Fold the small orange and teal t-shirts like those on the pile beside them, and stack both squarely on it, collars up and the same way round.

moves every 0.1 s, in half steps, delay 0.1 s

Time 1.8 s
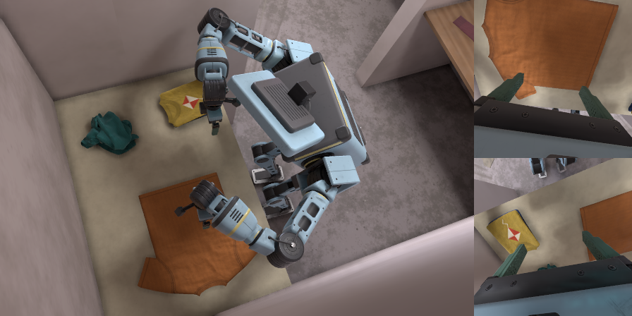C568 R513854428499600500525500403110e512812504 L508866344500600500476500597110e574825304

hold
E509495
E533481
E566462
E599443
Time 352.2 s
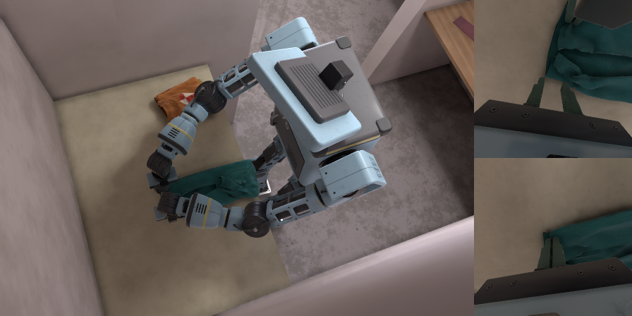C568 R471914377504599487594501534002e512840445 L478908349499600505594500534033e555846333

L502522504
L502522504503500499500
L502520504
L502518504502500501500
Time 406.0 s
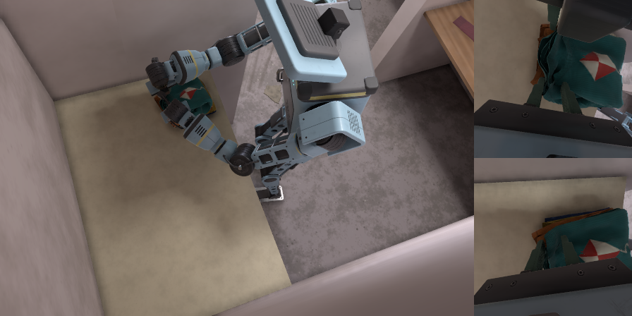C568 R465892478505597523587485547032e530845501 L477892455493590543587484547032e546856391

R482482491495500509504 L482482491494500511504
R482476490495500509500 L482478490494500511500
R484474490494500511500 L484476490494500511504
R486470491495500515500 L486470491495500513500
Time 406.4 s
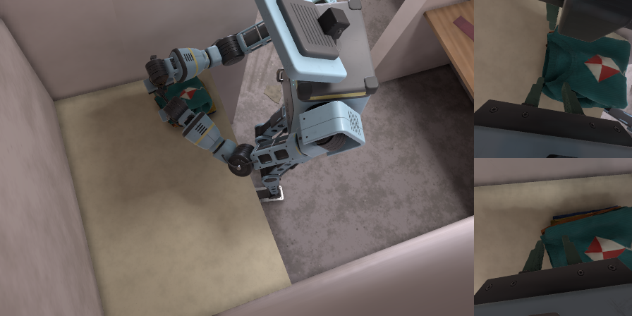C568 R460887475496598518588494548036e530844501 L473887452485591538588494547037e544853389

R488468492494500517500 L487466493494500517500
R490462492494500517500 L490462492493500519500
R490458492493500519504 L490458492493500519503
R492452493493500519500 L492452493493500519500
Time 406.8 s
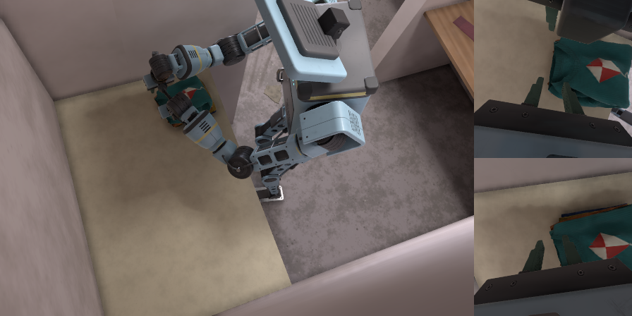C568 R458878473483598513588509548039e531847503 L471879450473590534588509547040e544853386

R494452494494502517500 L494452494494500517500
R495470496496502511500 L495470496497500509500
R498492499499500504500 L498490499499500504500
L500500500
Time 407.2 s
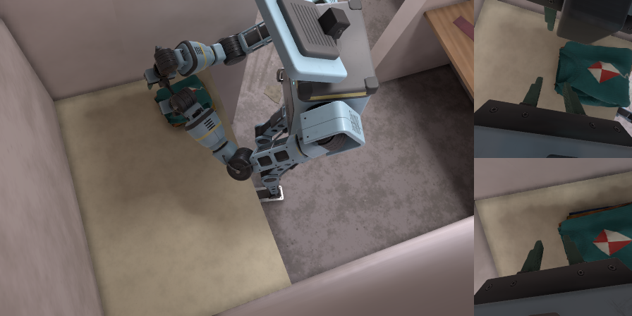C568 R457872473475596511587518546040e532848504 L470872450465588531587517547040e543851385

hold
hold
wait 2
B497501500
B489505500
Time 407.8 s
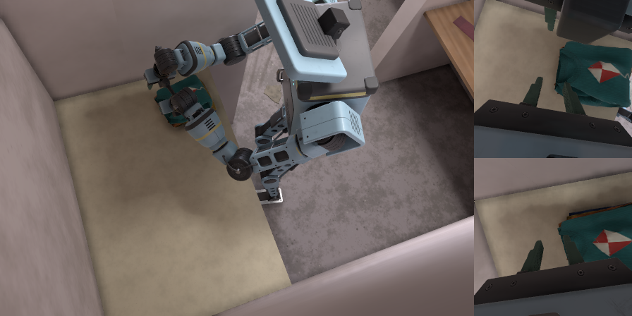C568 R457872473475596511587518547040e532848504 L470872450465588531587517547040e544852385

R503498499 B478511500
B468517500
B458522500
B451525500
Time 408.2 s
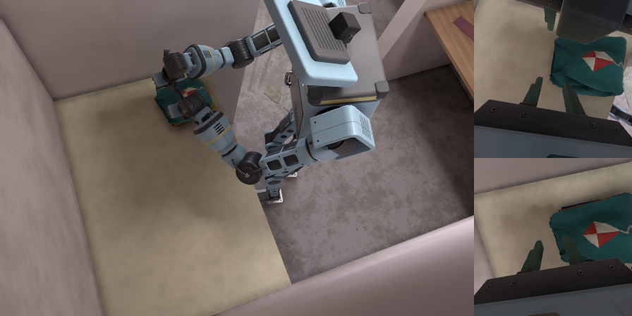C568 R468872468475596510587517547040e540848501 L481872445465588531587517547040e552852381

B446528500
B444529500
B444528500
B447527500
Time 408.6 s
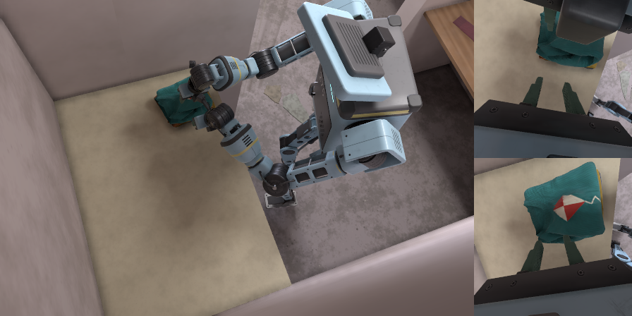C568 R496872456475596511587518547040e571848488 L509872433465588532587517547040e582852369

B453524500
B461520500
B469516500
B480511500
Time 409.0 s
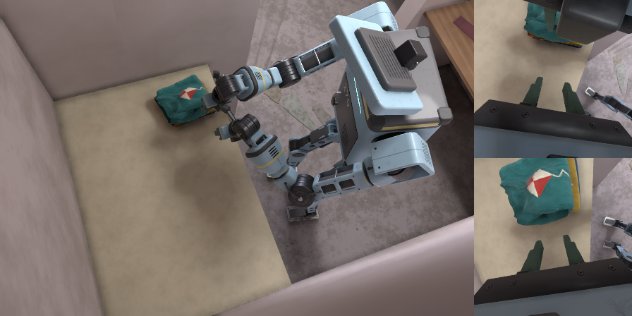C568 R515872448475596511587518547040e589848480 L528872425465588532587517547040e601852361

B491505500
hold
hold
hold
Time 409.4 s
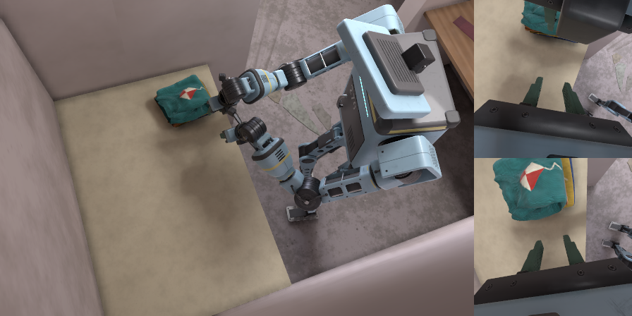C568 R517872448475596511587518547040e592848479 L530872425465588531587517547040e603852360

hold
hold
hold
hold
